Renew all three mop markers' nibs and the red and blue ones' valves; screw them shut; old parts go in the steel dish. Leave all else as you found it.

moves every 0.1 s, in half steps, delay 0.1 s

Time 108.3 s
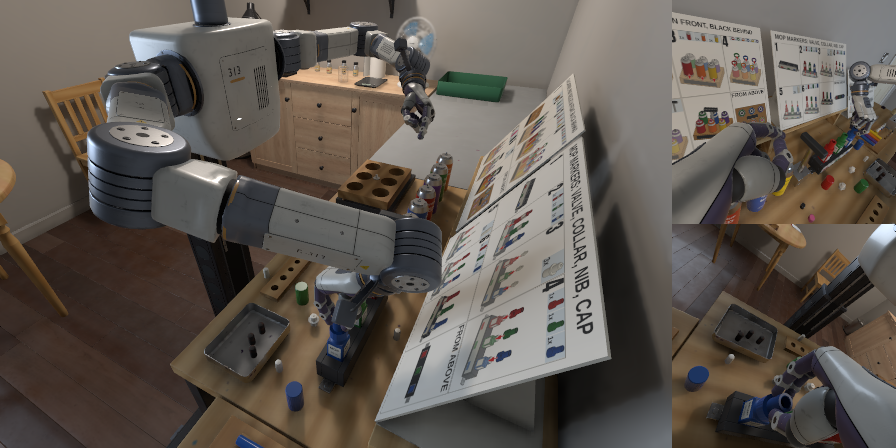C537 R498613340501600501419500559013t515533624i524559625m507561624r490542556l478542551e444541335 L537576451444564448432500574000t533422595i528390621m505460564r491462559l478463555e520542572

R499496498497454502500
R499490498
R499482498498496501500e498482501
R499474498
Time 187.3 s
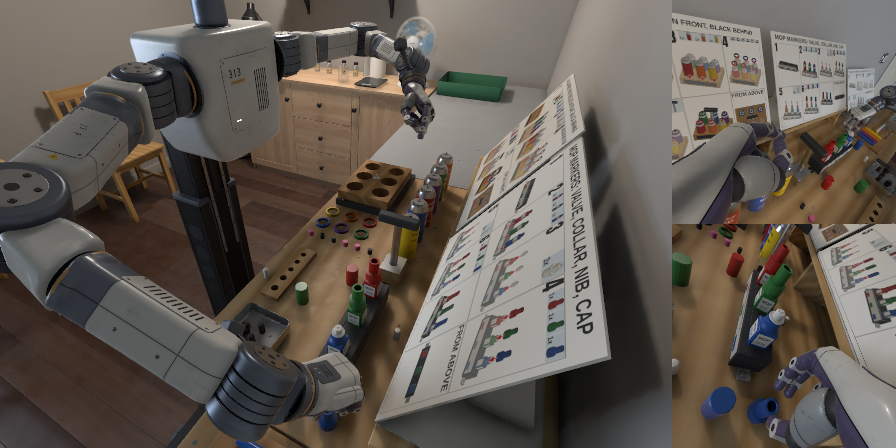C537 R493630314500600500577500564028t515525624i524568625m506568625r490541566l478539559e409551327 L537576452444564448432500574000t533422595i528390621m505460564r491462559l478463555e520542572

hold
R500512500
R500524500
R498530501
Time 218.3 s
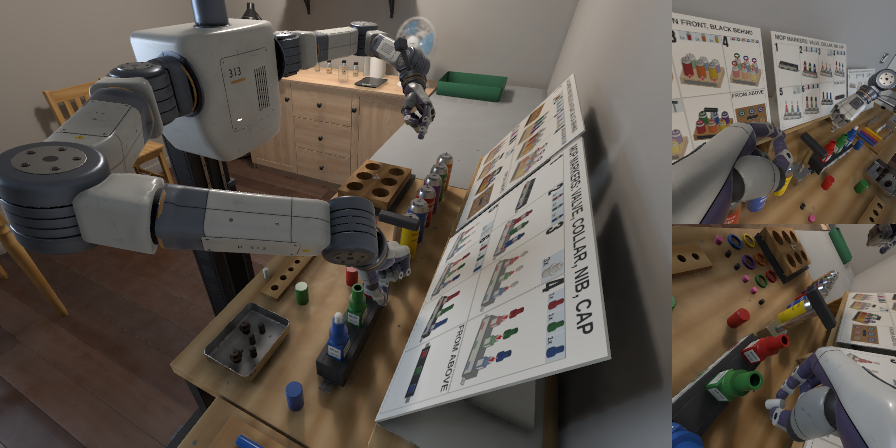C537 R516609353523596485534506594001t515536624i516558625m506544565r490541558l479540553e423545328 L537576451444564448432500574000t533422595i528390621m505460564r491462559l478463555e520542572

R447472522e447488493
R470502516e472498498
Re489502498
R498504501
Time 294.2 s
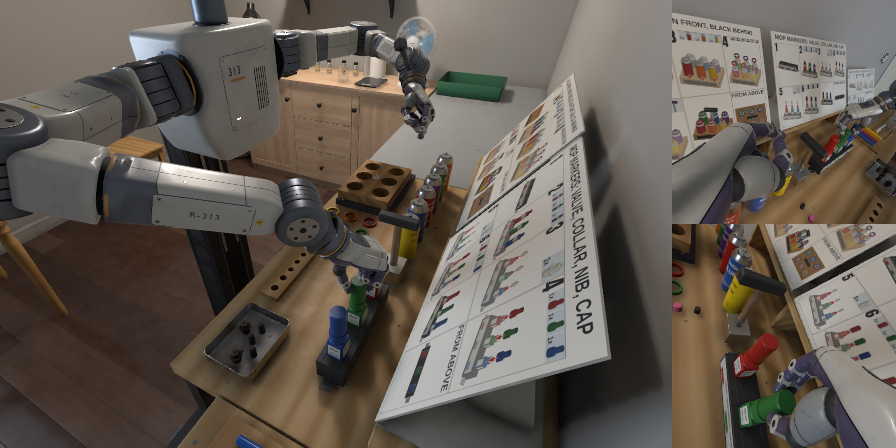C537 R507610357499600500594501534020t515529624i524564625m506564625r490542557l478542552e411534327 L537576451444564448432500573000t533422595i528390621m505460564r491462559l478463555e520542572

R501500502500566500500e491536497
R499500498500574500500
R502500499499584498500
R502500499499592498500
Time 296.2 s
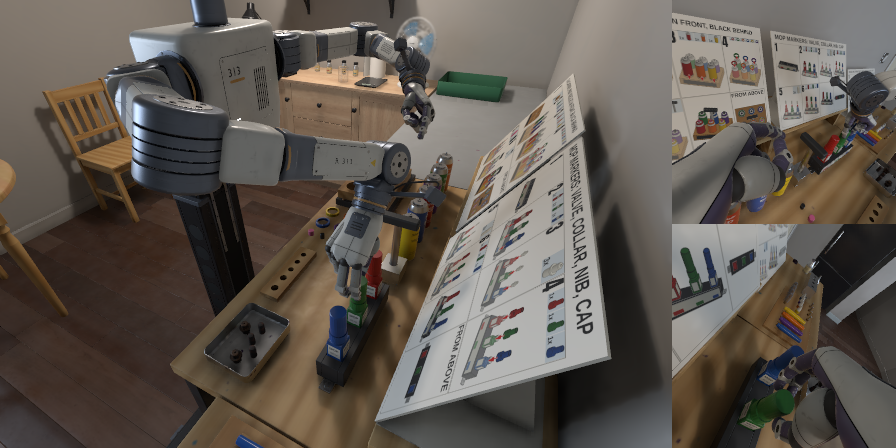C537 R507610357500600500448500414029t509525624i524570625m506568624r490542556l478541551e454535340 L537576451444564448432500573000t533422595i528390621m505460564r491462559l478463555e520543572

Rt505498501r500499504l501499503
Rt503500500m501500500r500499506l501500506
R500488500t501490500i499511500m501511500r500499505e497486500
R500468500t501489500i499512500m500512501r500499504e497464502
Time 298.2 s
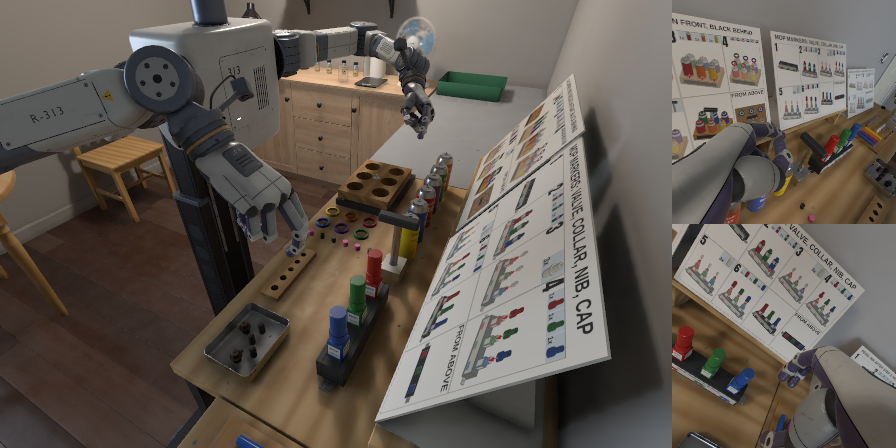C537 R474571343500600500589500454060t515509625i523584625m506584625r490540566l479539559e373541334 L537576451444564448432500573000t533422595i528390621m505460564r491462559l478463555e520542572

hold
hold
hold
hold
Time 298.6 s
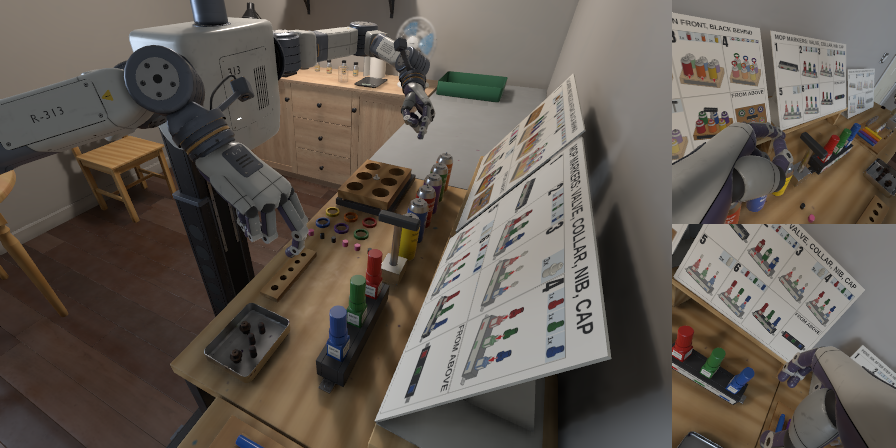C537 R474571343500600500589500454060t515509625i523584625m506584625r490540566l479539559e373541334 L537576451444564448432500573000t533422595i528390621m505460564r491462559l478463555e520542572

hold
hold
hold
hold
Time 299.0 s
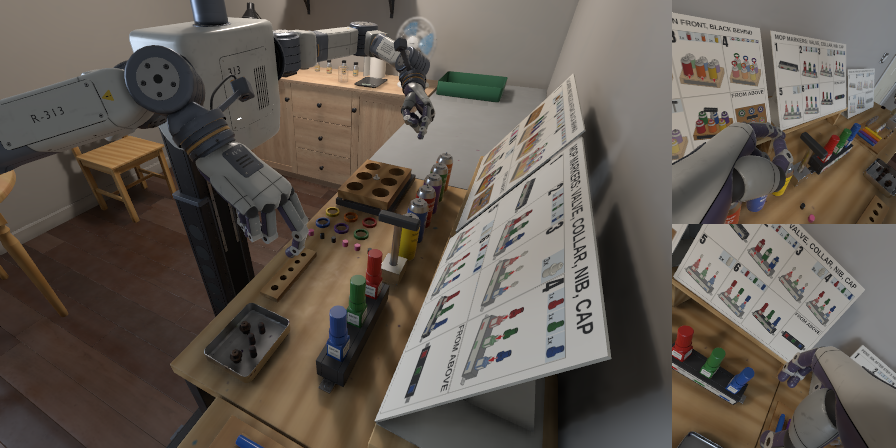C537 R474571343500600500589500454060t515509625i523584625m506584625r490540566l479539559e373540334 L537576451444564448432500574000t533422595i528390621m505460564r491462559l478463555e520542572

done
